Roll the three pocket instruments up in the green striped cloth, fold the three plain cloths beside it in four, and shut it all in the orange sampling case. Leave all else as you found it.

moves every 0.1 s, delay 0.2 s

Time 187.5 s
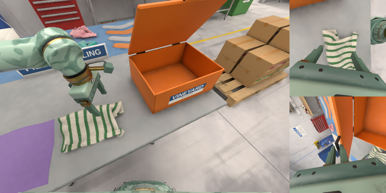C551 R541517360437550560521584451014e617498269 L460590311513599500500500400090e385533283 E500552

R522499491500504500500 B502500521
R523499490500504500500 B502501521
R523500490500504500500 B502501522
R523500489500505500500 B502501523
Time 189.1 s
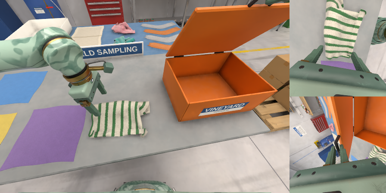C551 R580516340455550574507585447014e637518241 L460590311513599500500500400090e385533283 E500552

R518499486500504500500 B502501520
R516499487499504500500 B502501519
R515500488499504500500 B502501517
R514500488500503500500 B501500516
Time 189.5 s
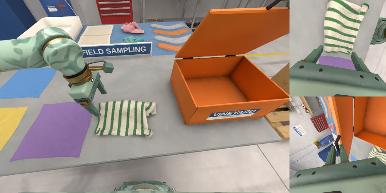C551 R588516334460550577504585447014e639527237 L460590311513599500500500400090e385533283 E500552

R512500490500503500500 B501500514
R510499490500503500500 B501500513
R509500492 B501501511
R508500493500502500500 B501501510
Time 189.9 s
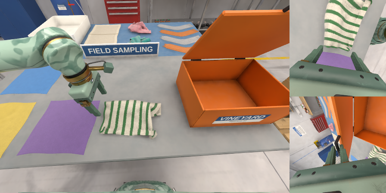C551 R594517330464550579501585447014e640532235 L460590311513599500500500400090e385533283 E500552

R506499494 B501500508
R504499495500501500500 B500500506
R503500497
R501499498 B500500501
